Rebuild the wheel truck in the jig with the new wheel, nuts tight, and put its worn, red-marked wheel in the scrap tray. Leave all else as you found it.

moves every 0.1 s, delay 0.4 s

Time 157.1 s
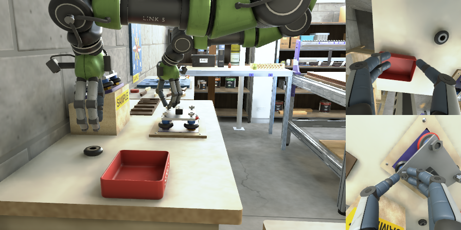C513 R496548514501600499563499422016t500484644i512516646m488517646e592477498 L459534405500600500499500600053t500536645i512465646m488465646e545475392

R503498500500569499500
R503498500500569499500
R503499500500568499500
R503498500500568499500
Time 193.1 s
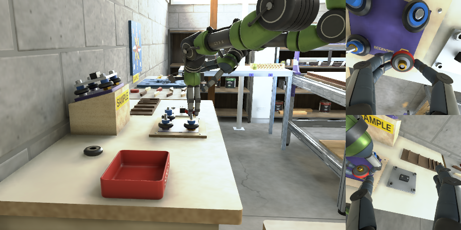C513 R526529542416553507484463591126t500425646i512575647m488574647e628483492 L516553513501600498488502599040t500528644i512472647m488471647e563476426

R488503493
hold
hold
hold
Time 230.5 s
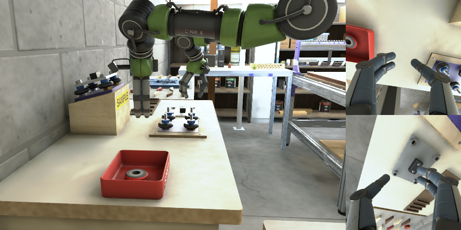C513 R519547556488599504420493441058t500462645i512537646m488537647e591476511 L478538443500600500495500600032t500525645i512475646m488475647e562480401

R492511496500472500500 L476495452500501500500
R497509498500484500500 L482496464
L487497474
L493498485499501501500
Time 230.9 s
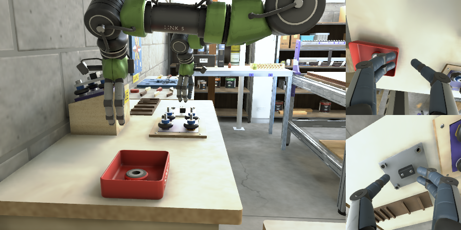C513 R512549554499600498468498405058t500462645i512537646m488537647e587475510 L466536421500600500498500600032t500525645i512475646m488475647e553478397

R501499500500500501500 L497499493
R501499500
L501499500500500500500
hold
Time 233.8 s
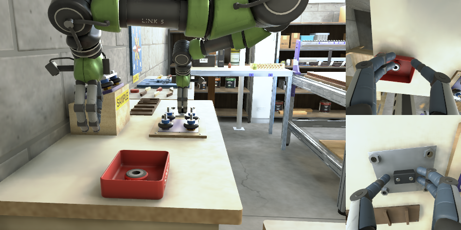C513 R510560553500600498494498400054t500463645i512535647m488535647e585474511 L458535405500600500499500600032t500525645i512475646m488475647e544475392

Rt500505500i500501500m500501500
Rt500505500i500501500m500501500
Rt500505500
Rt500505499i500495499m500494499
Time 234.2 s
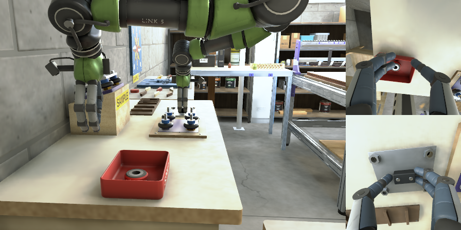C513 R510560553500600498494498400045t500469645i512531647m488531647e586474511 L458535405500600500499500600032t500525645i512475646m488475647e544475392

Rt500519494i500483496m500482496
Rt500531486i500472491m500472491
Rt500535482i500470489m500469489
Rt500535482i500469489m500469489
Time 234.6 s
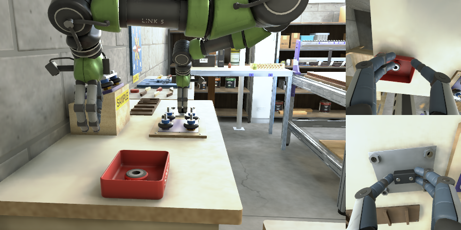C513 R510560553500600498494498400042t500472645i512532647m488532647e585474511 L458535405500600500499500600032t500525645i512475646m488475647e544475392

hold
Rt500534483
hold
hold
hold
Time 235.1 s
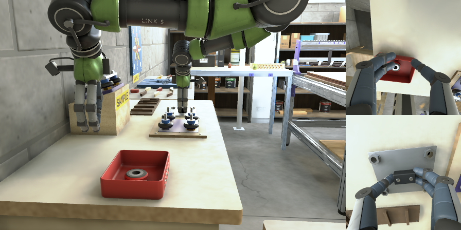C513 R510561553500600497494497400037t500475644i512529646m488529646e585474511 L458535405500600500499500600032t500525645i512475646m488475647e544475392

hold
R501495499
R501488499
R501477500
R501464500
R500457494
R500459482
R499467469
R498477459499500500500
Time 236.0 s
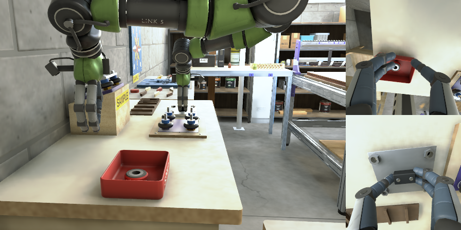C513 R510558553500600498494498400037t500475644i512529646m488529646e587475510 L458535405500600500499500600032t500525645i512475646m488475647e544475392

R497485454
R496490452
R497492452
R497492452
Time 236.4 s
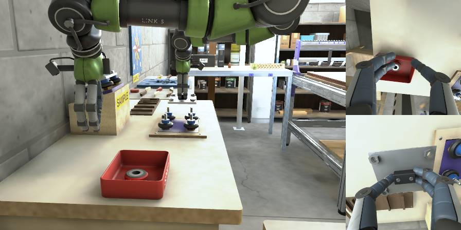C513 R509545549500600498494498400037t500475644i512529646m488529646e591476507 L458535405500600500499500600032t500525645i512475646m488475647e544475392

R497491452
R497491452
R497492452499500500500
R497493452
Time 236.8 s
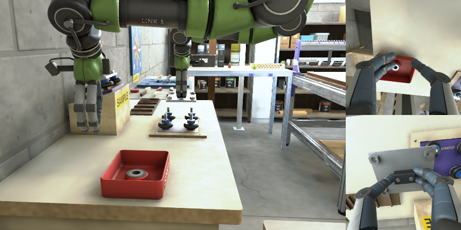C513 R508541533500600497494497400037t500475644i512529646m488529646e592477503 L458535405500600500499500600032t500525645i512475646m488475647e544475392

R497496454
R498503458
R499510469
R500514482
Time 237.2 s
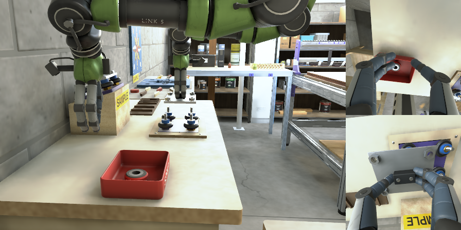C513 R506539516500600497494497400037t500475644i512529646m488529646e592478498 L458535405500600500499500600032t500525645i512475646m488475647e544475392

R501512493
R501507499
hold
hold
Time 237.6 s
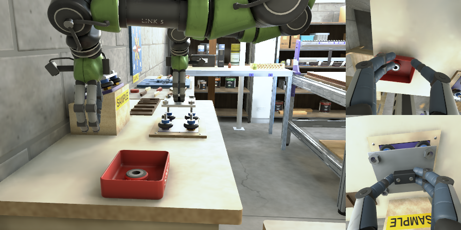C513 R505540502500600497494497400037t500475644i512529646m488529646e590477494 L458535405500600500499500600032t500525645i512475646m488475647e544475392

hold
hold
hold
hold
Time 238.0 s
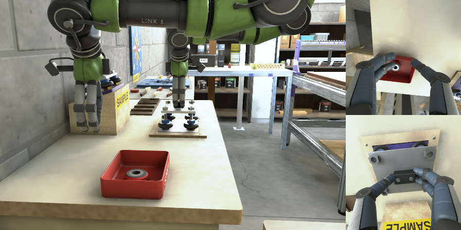C513 R505544500500600497494497400037t500475644i512529646m488529646e590477494 L458535405500600500499500600032t500525645i512475646m488475647e544475392

R502498502
R502498503
R502498503
hold
R502500501
R502502501
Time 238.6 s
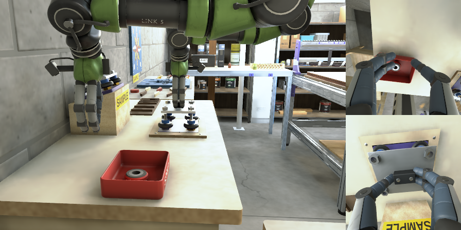C513 R505543500500600496494496400037t500475644i512529646m488529646e590477494 L458535405500600500499500600032t500525645i512475646m488475647e544475392

R502504501
R501504501
R501503501
R501502500
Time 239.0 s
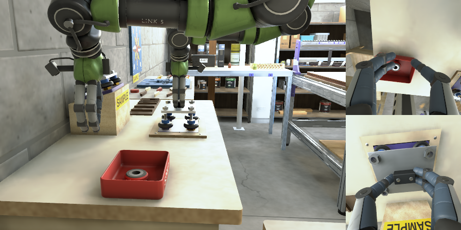C513 R505544501500600496494496400037t500475644i512529646m488529646e590477494 L458535405500600500499500600032t500525645i512475646m488475647e544475392

R501501500
hold
hold
hold
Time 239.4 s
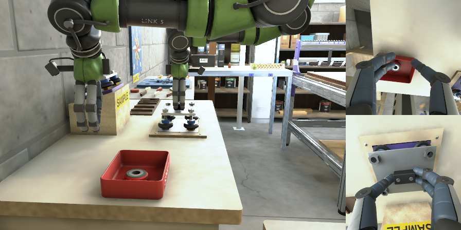C513 R505546501500600496494496400037t500475644i512529646m488529646e590477494 L458535405500600500499500600032t500525645i512475646m488475647e544475392

hold
Rt500533484m500468488
hold
hold
R502498500
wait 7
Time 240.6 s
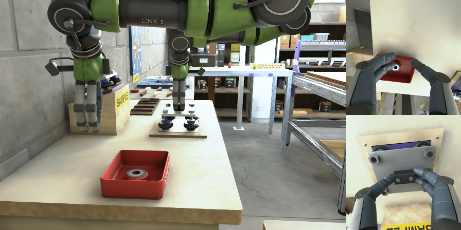C513 R505546501500600496494496400037t500475644i512529646m488529646e590476494 L458535405500600500499500600032t500525645i512475646m488475647e544475392

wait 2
R502499500
R502500500
hold
R501500500
R501500500
R501501500
R501501501
R502502501
R502502501
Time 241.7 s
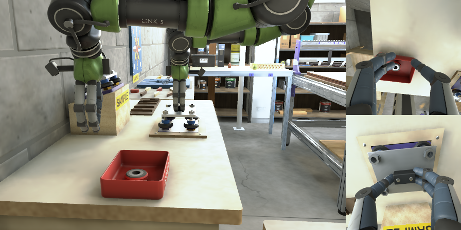C513 R505547500500600496494496400037t500475644i512529646m488529646e590477494 L458535405500600500499500600032t500525645i512475646m488475647e544475392

R502502500
R501502500
R501502500
R501502500
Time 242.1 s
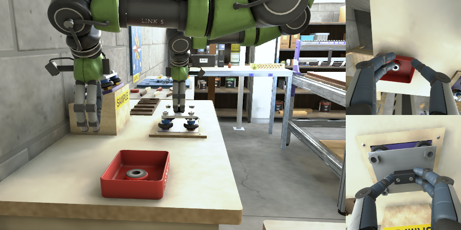C513 R505548500500600497494496400037t500475644i512529646m488529646e589476494 L458535405500600500499500600032t500525645i512475646m488475647e544475392

hold
R502500500
hold
R502500501
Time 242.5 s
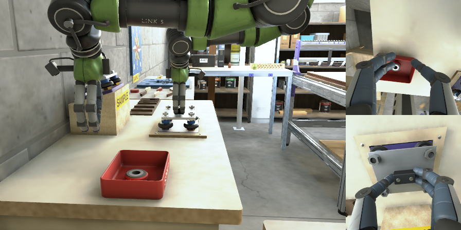C513 R505549500500600497494496400037t500475644i512529646m488529646e589476494 L458535405500600500499500600032t500525645i512475646m488475647e544475392

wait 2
R501501501t500526490i500476493m500475492
Rt500509497i500492498m500491498
Rt500499500i500501500m500501500
R501500501t500498500i500502500m500502500
R501493501t500497500i500503500m500503500
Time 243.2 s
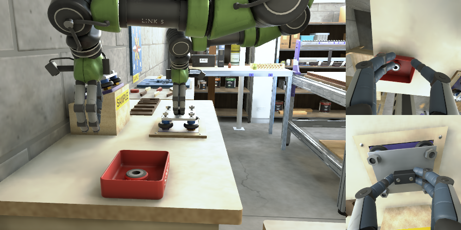C513 R505550500500600497494497400037t500475644i512529646m488529646e589476494 L458535405500600500499500600032t500525645i512475646m488475647e544475392

R502486500t500496500i500504500m500504500
R501480500t500492501i500505500m500505500
R502479500i500503500m500502500
R502484500i500501500
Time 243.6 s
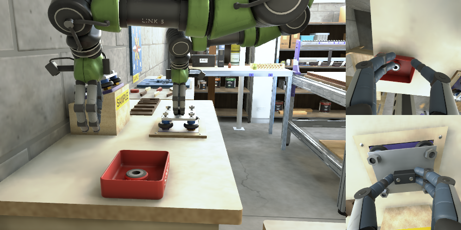C513 R505550500500600497494497400042t500473644i512532646m488532647e589476494 L458535405500600500499500600032t500525645i512475646m488475647e544475392

hold
hold
hold
hold
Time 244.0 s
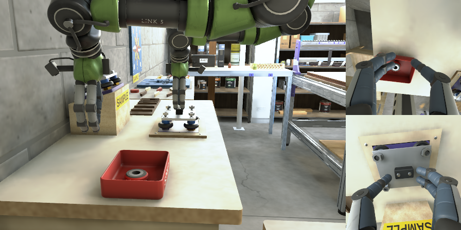C513 R505544500500600496494496400053t500465645i512536646m488535647e590477494 L458535405500600500499500600032t500525645i512475646m488475647e544475392

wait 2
R497500496500484500500t500508500i500492500m500492500
R492500492500468500500t500512500i500488500m500488500
R488500488501453500500t500512500i500488500m500488500
R486500486501447501500t500504499i500497499m500497499
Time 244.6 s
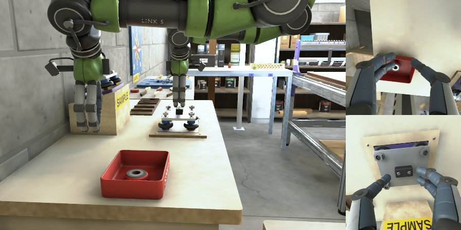C513 R505542500500600496494496400054t500464645i512536646m488535647e590477494 L458535405500600500499500600032t500525645i512475646m488475647e544475392

R486500485501444501500t500515495i500488497m500488497
R485500484501443502500t500503499i500497499m500497499
R485500485501443502500t500514495i500488497m500488497
R486502485500444502500t500495503i500502502m500502502
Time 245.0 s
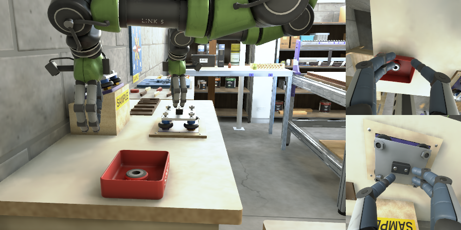C513 R502543497502600497530497405032t500475645i512525646m488524647e592477493 L458535405500600500499500600032t500525645i512475646m488475647e544475392

R486504487500447502500
R488507488500453502500
R492512492500468502500
R496515496
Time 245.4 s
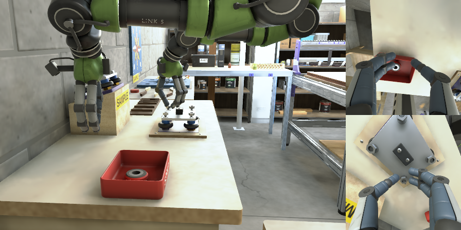C513 R497543492502600499583498444015t500485642i512517644m488517644e596479494 L458535405500600500499500600032t500525645i512475646m488475647e544475392

R500512499t500499500m500501500
hold
hold
hold
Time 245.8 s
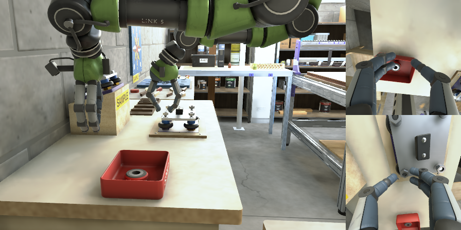C513 R493546488501600500600499490026t500478646i512521647m488521647e596479495 L458535405500600500499500600032t500525645i512475646m488475647e544475392

hold
hold
hold
R501501501500502500500t500509500i500491500m500491500
R502502501500504501500t500502499i500498499m500498499
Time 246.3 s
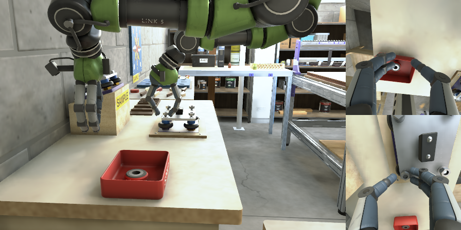C513 R493549488500600500600500492027t500477646i512521647m488521647e595479495 L458535405500600500499500600032t500525645i512475646m488475647e544475392

R502501501500505501500t500508497i500494498m500493498
Rt500505500i500495500m500494500
R501499501t500503501i500497501m500496501
R501500501500501500500t500501502i500497501m500500501
R501500501500502500500t500499500i500499499m500498499
R501500501500506500500t500506497i500494497m500494497
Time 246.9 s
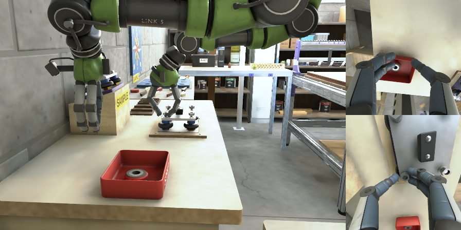C513 R493549488500600500599500488016t500483644i512516646m488516646e596479494 L458535405500600500499500600032t500525645i512475646m488475647e544475392

R501500501500522500500t500512494i500490496m500489496
R501499502500540500500t500514493i500489495m500488495
R501499502500555500500t500509496i500493498m500491497
R502499502500563500500t500507497i500495498m500493497
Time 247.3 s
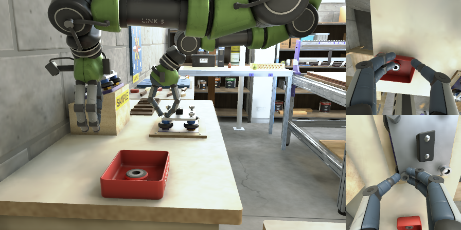C513 R493549488500600500599500486011t500485645i512514646m488514647e596479494 L458535405500600500499500600032t500525645i512475646m488475647e544475392

R502498502500566500500
R503498502501568501500
R503498502501568500500
R503498502501567500500
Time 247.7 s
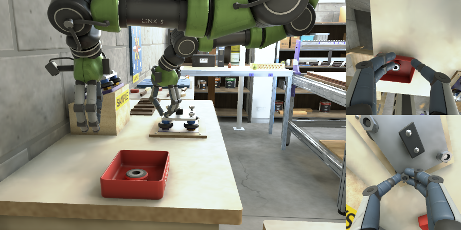C513 R493550488501600499583499444006t500488644i512511645m488512646e593478493 L458535405500600500499500600032t500525645i512475646m488475647e544475392

R503498501500567500500
R503499501500567500500t500509497i500493498m500491497
R503498500500567499500t500510496i500492497m500490496
R503498500500567499500t500512496i500491497m500489496
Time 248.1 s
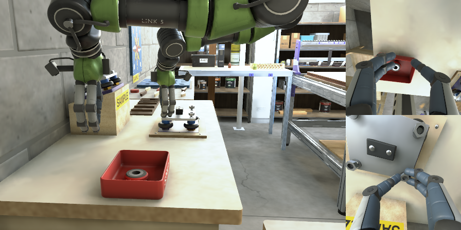C513 R494550489500600499518499402007t500488644i512512645m488512646e581472489 L458535405500600500499500600032t500525645i512475646m488475647e544475392

R503498500500567500500t500511495m500489496
R503498500499568501500t500512495
R503498499499568501500i500490496m500489496
R503499499498568500500
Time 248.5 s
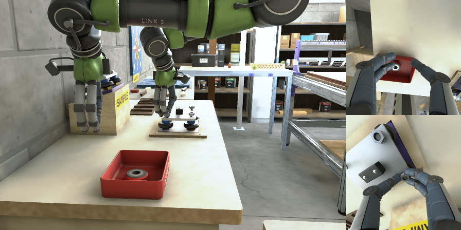C513 R494550488499600500444499417006t500488644i512511645m488512646e566463487 L458535405500600500499500600032t500525645i512475646m488475647e544475392

R502499499498568499500
R501499499498568499500
R501499499499568500500
R501499499499568500500
